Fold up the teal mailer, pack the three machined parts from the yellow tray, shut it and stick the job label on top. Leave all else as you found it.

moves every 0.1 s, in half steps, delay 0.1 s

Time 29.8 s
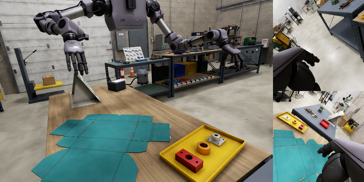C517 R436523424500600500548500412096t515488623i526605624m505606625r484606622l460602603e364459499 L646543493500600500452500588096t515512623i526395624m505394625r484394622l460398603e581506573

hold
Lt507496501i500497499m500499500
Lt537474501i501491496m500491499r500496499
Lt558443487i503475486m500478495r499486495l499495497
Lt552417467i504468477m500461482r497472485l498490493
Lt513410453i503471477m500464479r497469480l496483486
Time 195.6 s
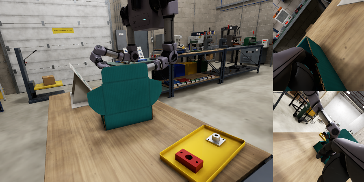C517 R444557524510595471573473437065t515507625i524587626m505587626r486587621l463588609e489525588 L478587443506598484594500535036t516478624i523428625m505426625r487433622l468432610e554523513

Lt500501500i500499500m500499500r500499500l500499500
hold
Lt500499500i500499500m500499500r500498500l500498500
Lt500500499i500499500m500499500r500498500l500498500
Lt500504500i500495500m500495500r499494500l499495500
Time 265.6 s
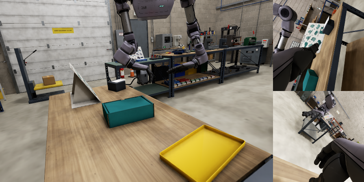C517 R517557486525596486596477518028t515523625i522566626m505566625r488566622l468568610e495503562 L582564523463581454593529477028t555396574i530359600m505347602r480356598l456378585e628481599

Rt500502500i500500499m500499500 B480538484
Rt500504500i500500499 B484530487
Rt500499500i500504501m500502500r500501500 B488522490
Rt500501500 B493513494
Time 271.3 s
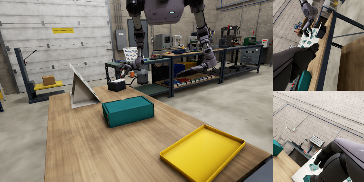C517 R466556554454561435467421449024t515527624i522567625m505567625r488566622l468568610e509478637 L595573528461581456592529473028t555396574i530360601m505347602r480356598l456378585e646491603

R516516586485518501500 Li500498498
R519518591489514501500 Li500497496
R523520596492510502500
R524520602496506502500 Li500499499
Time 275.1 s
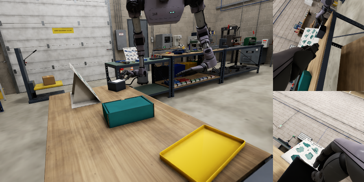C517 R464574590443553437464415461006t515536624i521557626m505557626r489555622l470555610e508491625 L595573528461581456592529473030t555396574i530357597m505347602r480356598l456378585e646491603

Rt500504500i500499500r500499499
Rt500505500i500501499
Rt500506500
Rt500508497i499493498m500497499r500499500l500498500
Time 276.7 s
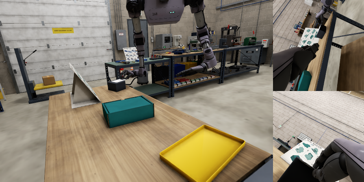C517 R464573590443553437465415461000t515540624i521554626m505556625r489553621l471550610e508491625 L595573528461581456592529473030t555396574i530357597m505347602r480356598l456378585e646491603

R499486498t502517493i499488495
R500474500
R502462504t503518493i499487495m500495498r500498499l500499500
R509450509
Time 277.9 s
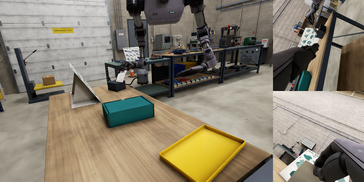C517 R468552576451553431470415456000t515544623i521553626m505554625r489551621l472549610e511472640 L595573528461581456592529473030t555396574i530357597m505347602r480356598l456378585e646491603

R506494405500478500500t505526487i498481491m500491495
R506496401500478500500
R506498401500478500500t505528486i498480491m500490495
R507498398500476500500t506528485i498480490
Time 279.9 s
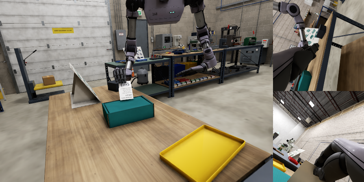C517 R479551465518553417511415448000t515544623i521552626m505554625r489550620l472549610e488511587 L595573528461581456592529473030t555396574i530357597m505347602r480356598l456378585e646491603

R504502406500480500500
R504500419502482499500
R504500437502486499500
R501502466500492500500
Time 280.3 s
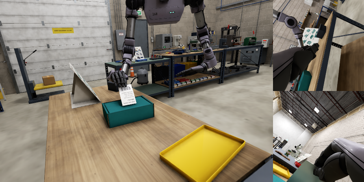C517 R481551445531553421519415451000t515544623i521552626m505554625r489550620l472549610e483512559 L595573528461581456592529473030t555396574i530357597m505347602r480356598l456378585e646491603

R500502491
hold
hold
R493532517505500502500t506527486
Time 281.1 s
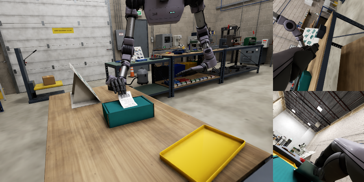C517 R478563449531557424521418447000t515544623i521552625m505554625r489550620l472549610e482511556 L595573528461581456592529473030t555396574i530357597m505347602r480356598l456378585e646491603

R499510503
hold
hold
Rt503514494i499489495m500494497
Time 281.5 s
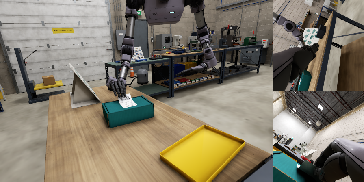C517 R478566450530559425521419446000t515544623i521552625m505554625r489550620l472549610e482511555 L595573528461581456592529473030t555396574i530357597m505347602r480356598l456378585e646491603

Rt501500500i500499500m500499500
Rt500499500i500501500m500501500r500501500l500501500
hold
Rt500499500i500501500m500501500r500502500l500502500
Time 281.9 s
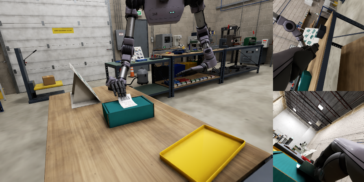C517 R478566450530559425521419445000t515542624i521554626m505555626r489550620l471549610e482511555 L595573528461581456592529473030t555396574i530357597m505347602r480356598l456378585e646491603

Ri500501500m500502500r500502500l500502500
Rt500495500i501505500m500505500r499506500l499504500
Rt500489501i501509500m500508500r499509501l497514501
Rt500483500i501512500m500510500r499513501l497516501
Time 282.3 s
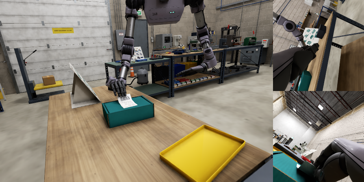C517 R478566450530559425521419445006t515538624i521558626m505560625r488556620l470555610e482511555 L595573528461581456592529473030t555396574i530357597m505347602r480356598l456378585e646491603

Rt501479500i501512500m500511500r499513502l497516500
Rt501478499i501511500m500511500r499514501
Rt501479498i501511500m500512500r499511501l498511499
Rt501483498i501508500m500508500r499510500l498509499
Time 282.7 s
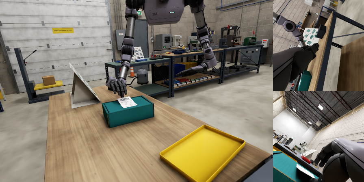C517 R478566450530558425522419446039t515517624i523571626m505572625r487570622l467570610e482511555 L595573528461581456592529473030t555396574i530357597m505347602r480356598l456378585e646491603

hold
R499504507
Rt500492501
R499504507t499493501
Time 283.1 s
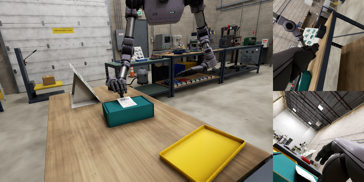C517 R478565450530558425521419446051t516511622i523577626m505578625r486578622l465578609e482511555 L595573528461581456592529473030t555396574i530357597m505347602r480356598l456378585e646491603

Rt499495501
R496502511
R494500519503500501500t499496501
R488498530t499497501
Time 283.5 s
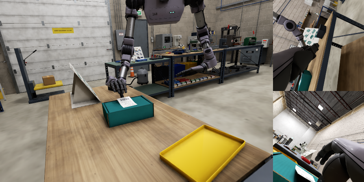C517 R478565451530558425522419446052t516511623i523577626m505578625r486578622l465578609e482511556 L595573528461581456592529473030t555396574i530357597m505347602r480356598l456378585e646491603

R487496540503500501500t499499500
R487496540504500503500t499500500
R489494532504500503500t499502500
R493494517505500502500t500503500
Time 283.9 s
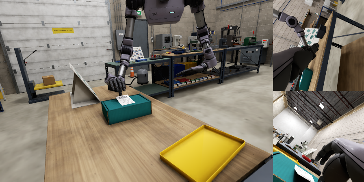C517 R475564459529561427523421443051t515511624i523577626m505578625r486578622l465578609e479511567 L595573528461581456592530473030t555396574i530357597m505347602r480356598l456378585e646491603

R497496504508500503500t500503500
R500498496513500504500t500504501
R503496492520500508500
R504496491525500510500
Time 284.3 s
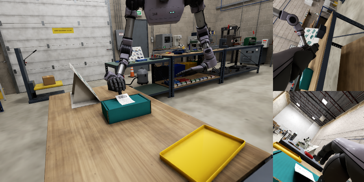C517 R474563459527568432525427437048t515514624i523577626m505578625r486578622l465578609e478511570 L595573528461581456592529473030t555396574i530357597m505347602r480356598l456378585e646491603

R504496491528500511500
R504494489530500510500
R503494487532500511500
R504494489530500512500
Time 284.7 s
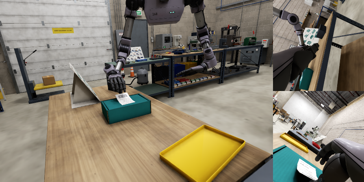C517 R475563458521583448531444423047t515516625i523577626m505578625r486578622l465578609e474510572 L595573528461581456592529473030t555396574i530357597m505347602r480356598l456378585e646491603

R504496489530498512500
R504498491530498510500
R503498492530500510500
R502498495528500511500
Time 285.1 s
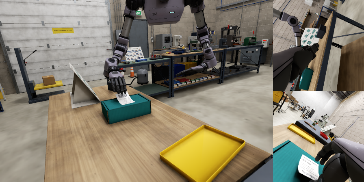C517 R476563456513594468535466413047t515516625i523577626m505578625r486578622l465578609e468508569 L595573528461581456592529473030t555396574i530357597m505347602r480356598l456378585e646491603

R503502496527500509500
R502502495529500508500
R502502495530500510500
R502502495528500511500
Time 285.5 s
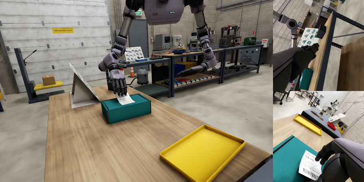C517 R476563456505599488537488408047t515516625i523577626m505578625r486578622l465578609e464506562 L595573528461581456592529473030t555396574i530357597m505347602r480356598l456378585e646491603

R502502495528500511500
R500502496522500509500
R501500497511500504500
hold
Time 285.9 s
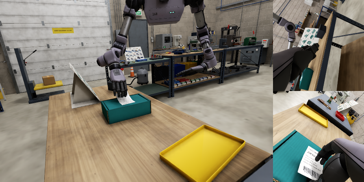C517 R476564456497600506536506407047t515516625i523577626m505578625r486578622l465578609e466506554 L595573528461581456592529473030t555396574i530357597m505347602r480356598l456378585e646491603

hold
hold
R490510507511496504500
R479522513522492509500
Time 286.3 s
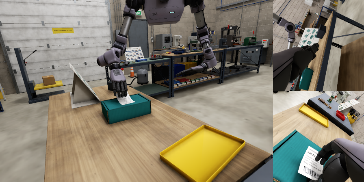C517 R476564456497600507537508407047t515516625i523577626m505578625r486578622l465578609e466506553 L595573528461581456592529473030t555396574i530357597m505347602r480356598l456378585e646491603

R478526509525494510500
R484524508520498508500
R478516531512500505500
R470510556
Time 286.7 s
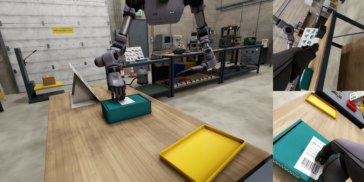C517 R471569460490597523539525411047t515516625i523577626m505578625r486578622l465578609e465504548 L595573528461581456592529473030t555396574i530357597m505347602r480356598l456378585e646491603

R475510548
hold
R501508506
Ri500501500
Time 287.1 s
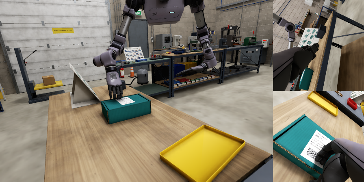C517 R467569465490597522539525411046t515516625i523576625m505578625r486578622l465578609e462504553 L595573528461581456592529473030t555396574i530357597m505347602r480356598l456378585e646491603

R504508509i500502500
R525508519
R546508529i500502500
R550506529
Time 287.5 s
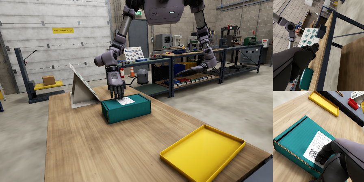C517 R470569467490597523539525411046t515516625i523576625m505577625r486578622l465578609e463505555 L595573528461581456592530473030t555396574i530357597m505347602r480356598l456378585e646491603

R539506516
R532506488i500504500
R532504461i500505501
R540504433m500503501
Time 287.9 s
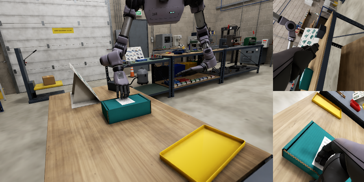C517 R478569468490597523539525411043t514516625i523574624m505575625r486578622l465578609e468507557 L595573529461581456592530473030t555396574i530357597m505347602r480356598l456378585e646491603

R543504420i501508502m500504501
R539504427i501510501m500505501
R523504444i501511501m500506501
R482506455i501513501
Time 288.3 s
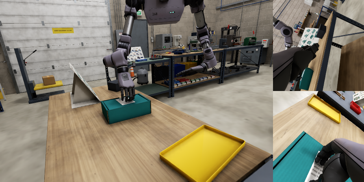C517 R486569451490597524539526411043t515516625i523573625m505576624r486578622l465578609e477506539 L595573528461581456592529473030t555396574i530357597m505347602r480356598l456378585e646491603

R444506465i501513501
R440508501501500502500i501513501m500505501
R455510540m500503501
R465514569m500499500
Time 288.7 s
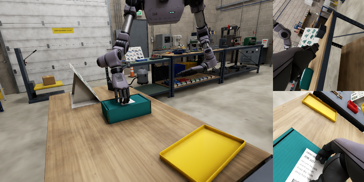C517 R477568447490597523539525411052t514516625i524584625m505581625r486578622l465578609e473502535 L595573528461581456592529473030t555396574i530357597m505347602r480356598l456378585e646491603

R464512579i500499501m500497500
R469490567i499493501
R481468543i499491501
R494468514i499492500
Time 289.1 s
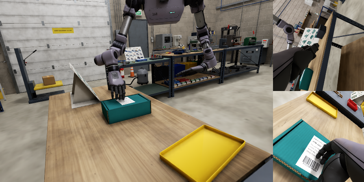C517 R471566461490597523539525411051t514516625i524585626m505578626r486578622l465578609e465504548 L595574529461581456592530473030t555396574i530357597m505347602r480356598l456378585e646491603

Ri499494499
hold
hold
R496474515496500497500t501498500i500501500m500501500r500502500l500502500
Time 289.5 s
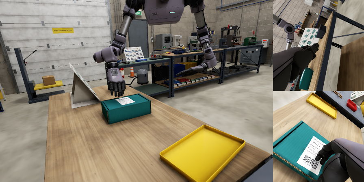C517 R470563462490597524539526412047t514516625i523578625m505578626r486578622l465578609e463504550 L595573528461581456592529473030t555396574i530357597m505347602r480356598l456378585e646491603

R497446530491500496500t501495500i500505500m500505500r500505500l499505500
R500438540489500496500t500492499i501508500m500508500r499508500l499507500
R505440542489500496500t500490500i501511500m500511500r499510500l499506501
R510442542490500494500t500489500i501511500m500511500r499511500l499506500
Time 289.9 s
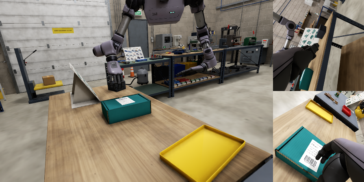C517 R470552468492598517539519410059t515510625i524584625m505584626r486584622l464584609e457502558 L595573528461581456592530473030t555396574i530357597m505347602r480356598l456378585e646491603

R512446541490500494500t500488500i501511500m500511500r499511500l499507498
R517446543490500494500t500488500i501511500m500511500r499511500l498510496
R522448545490500494500t500491499i501506500m500509499r499509500l498510496
R525450546488500495500i500505500m500506500
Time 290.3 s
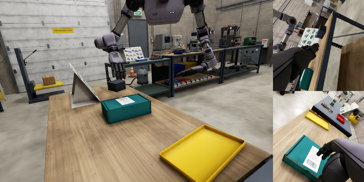C517 R473540477496599509540510409088t515495625i525598626m505598626r485598622l463592608e447496570 L595573528461581456592530473030t555396574i530357597m505347602r480356598l456378585e646491603

R528454542491500496500
R519472529494500496500t500499500m500501500
R506490508
hold
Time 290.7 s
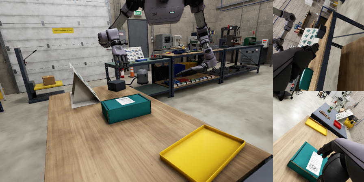C517 R478532485498600503540503408095t515492624i526601626m505602625r484602622l461599605e439488578 L595573528461581456592530473030t555396574i530357597m505347602r480356598l456378585e646491603

hold
R500502500
hold
hold
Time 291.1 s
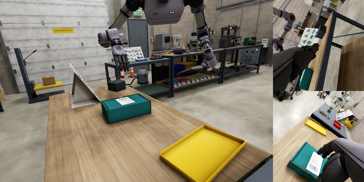C517 R478532484499600503540503408095t515492624i526601626m505602625r484602622l461599605e438488578 L595573528461581456592529473030t555396574i530357597m505347602r480356598l456378585e646491603

hold
hold
hold
hold
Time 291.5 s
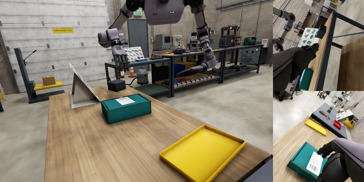C517 R478532484499600503540503408095t515492624i526601626m505602625r484602622l461599605e438488579 L595573528461581456592529473030t555396574i530357597m505347602r480356598l456378585e646491603

done
